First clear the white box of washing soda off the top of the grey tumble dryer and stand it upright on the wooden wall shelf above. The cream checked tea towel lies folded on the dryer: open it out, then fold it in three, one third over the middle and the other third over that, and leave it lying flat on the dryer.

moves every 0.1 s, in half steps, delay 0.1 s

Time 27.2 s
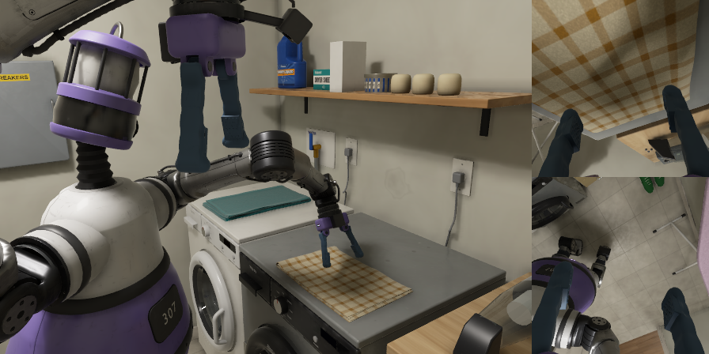C515 R487521348500600500474500404100e418504333 L552632498522588458594493534087e503546460

L509496495514538491495
L511498495514536491500
L515498493514536491495
L518496492514538491500
L518496490514538491495
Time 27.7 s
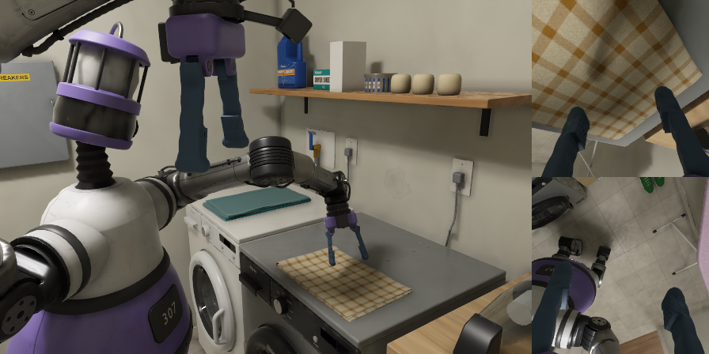C515 R487521348500600500474500404100e418504333 L556630496514592465598482492076e502549457

L518494490514536491500
L518494492516536491495
L518496492516536491500e495502491
L516498491514536491494
L518496490514536491500
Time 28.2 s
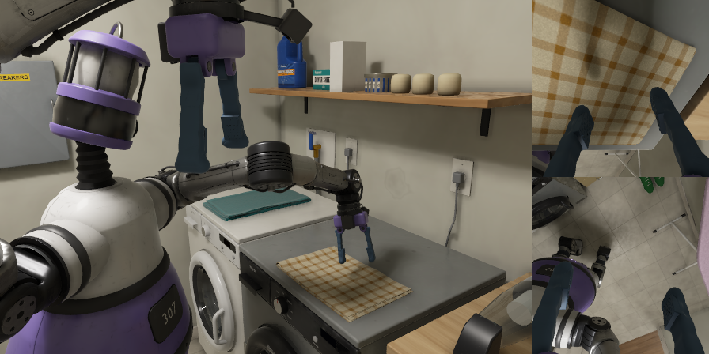C515 R487521348500600500474500404100e418504333 L561629493511596474587478456060e501550454

L518496492515538493495
L518494492514538491500
L518494492514536491495
L518494492514536491500
L520496490514536491495
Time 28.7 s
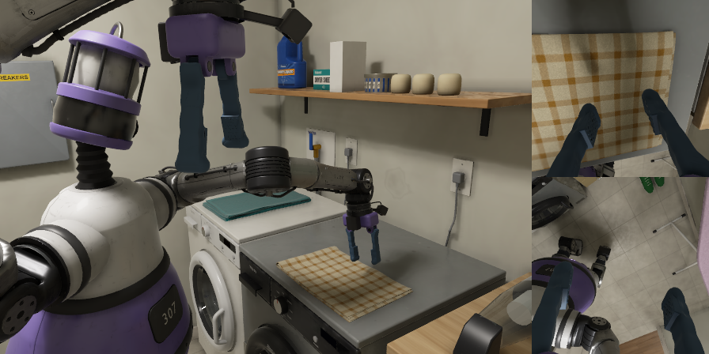C515 R487521348500600500474500404100e418504333 L565628491511598483566480428050e500552452

L518496492514538491500
L518496492516538491495
L520494492516536491500e494494494
L520494490514536491495e494484500
L518494492514536491500e494482502
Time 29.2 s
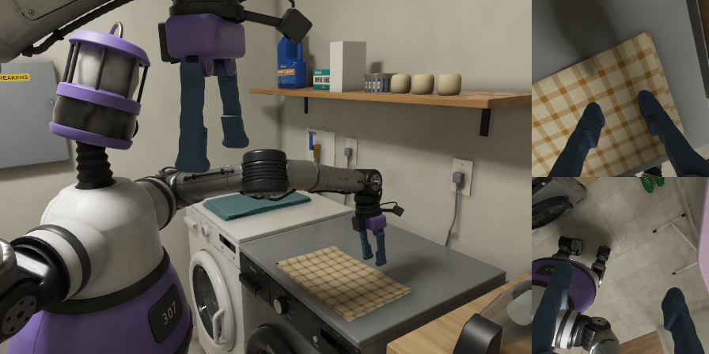C515 R487521348500600500474500404100e418504333 L571626489514599493534488407036e498553450

L518496492514536491495e494482502
L520494492514538491500e496486501
L518494492512536492500e496490499
L511496495509520495500e495494497
L503500497504506499500
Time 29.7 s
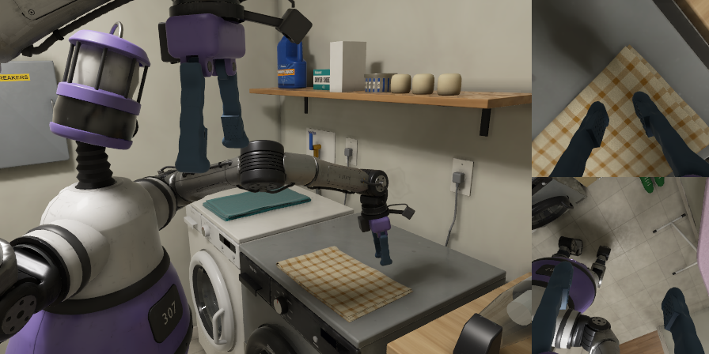C515 R487521348500600500474500404100e418504333 L576625487521598500500500400030e497548450

hold
hold
L522530497
L542562493
L538576494
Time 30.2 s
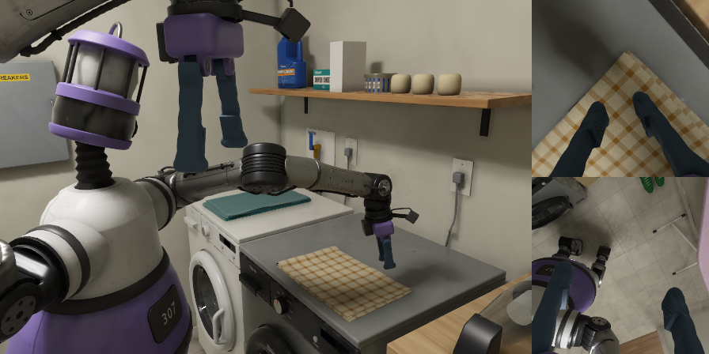C515 R487521348500600500474500404100e418504333 L579629486520598500499500400030e499550451

L524572497
L510554499
L504534499499500498491
L501518497
L499510496500500500490
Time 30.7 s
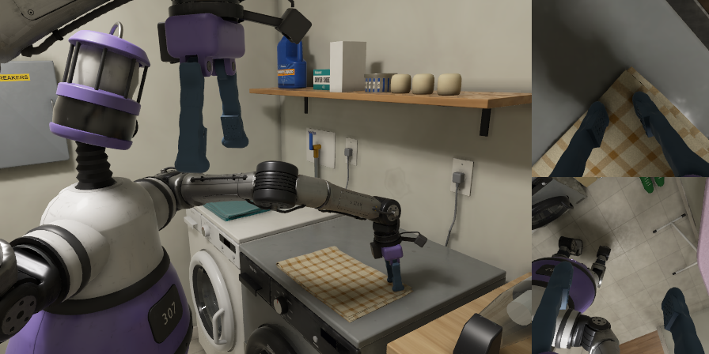C515 R487521348500600500474500404100e418504333 L584643485521598500499500400029e504561455

L499512498
L499510503501500502490
L499512503
L500510500500500500495
L498510501500498500495
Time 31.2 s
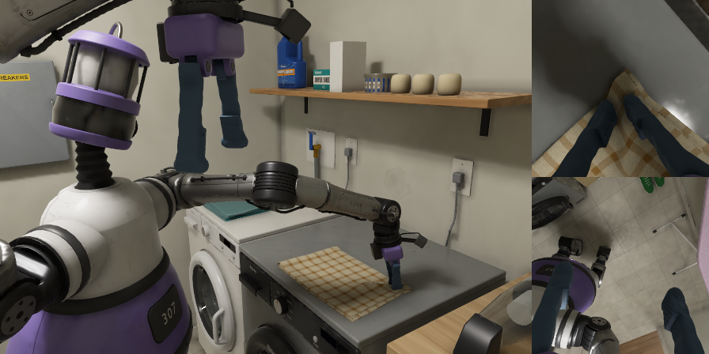C515 R487521348500600500474500404100e418504333 L584644485521598499499500400002e504561455

L499510504
hold
hold
hold
L493486511
L490462520
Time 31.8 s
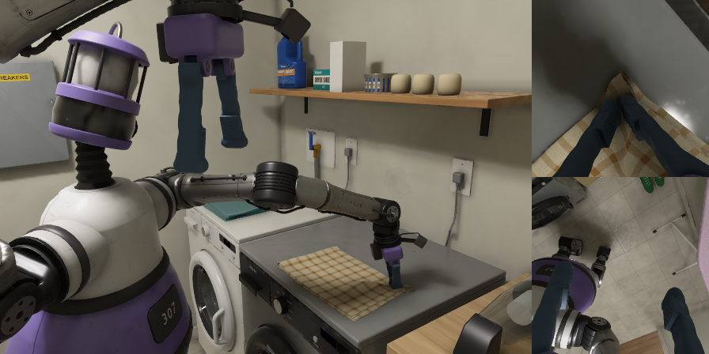C515 R487521348500600500474500404100e418504333 L584644485521598499500499400002e504561455

L490444520
L489446518
L493466511
hold
hold
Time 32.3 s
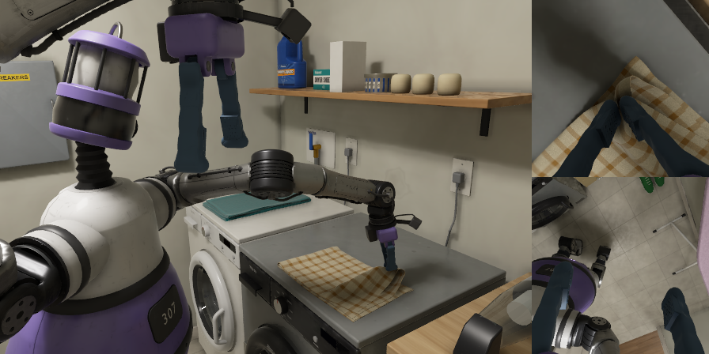C515 R487521348500600500474500404100e418504333 L582632489521598500500500400002e502554454

hold
hold
hold
L492480540500498500500
L485458580503494501500
L480444590503490501500e507460536
